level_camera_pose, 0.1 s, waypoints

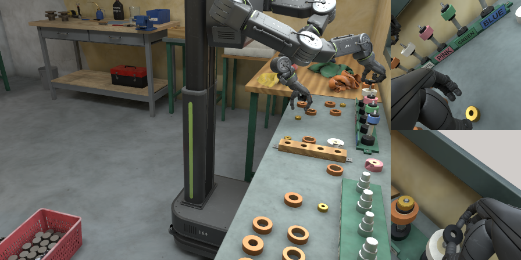R 742 413 1313, 5 98 20, 97 0 -23, 15, tips 14 20 91, 14 57 92, 5 37 56, -9 35 50, -18 34 45. L 439 508 1276, -1 100 0, -99 -1 15, 38, tips 13 -14 104, 20 -65 105, 5 -65 105, -8 -34 55, -18 -33 50. Base. Camera 563, 0 43 90, 100 0 0
R685603578505598520597500477015t500500500i500500500m500500500r500500500l500500500 L610627569499600500401499515038t500500500i500500500m500500500r500500500l500500500 B500500500

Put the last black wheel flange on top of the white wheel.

R685603578505598520597500476012t500502499i500497499m500500501 L610627569499600500401499515039i500501500r500500501l500501500
